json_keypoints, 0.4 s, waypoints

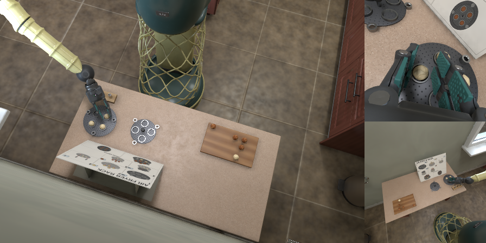R 621 -231 53, 62 46 -63, 59 -81 0, 35. Camera 1051 211 1442, -32 -3 -95, -18 98 3
{"arm": {"points": [545.9, -286.4, 128.5, 604.5, -208.9, 52.9, 637.1, -253.2, 52.7]}}

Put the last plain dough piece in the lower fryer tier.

{"arm": {"points": [555.5, -228.9, 176.5, 610.1, -147.7, 100.5, 647.7, -196.9, 100.1]}}
